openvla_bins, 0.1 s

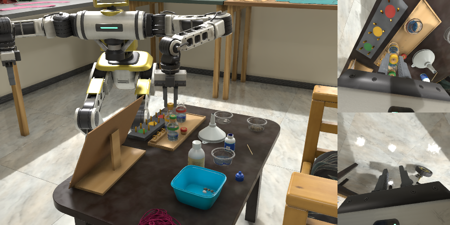R -610 -124 1352, 0 92 39, -45 -35 82, 30. L 6 -33 1266, 0 92 39, 100 1 -3, 23. Base. Camera 586, -1 -92 -39

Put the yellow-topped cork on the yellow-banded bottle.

128 128 128 128 128 128 70 128 132 129 128 128 128 0 128 128 128
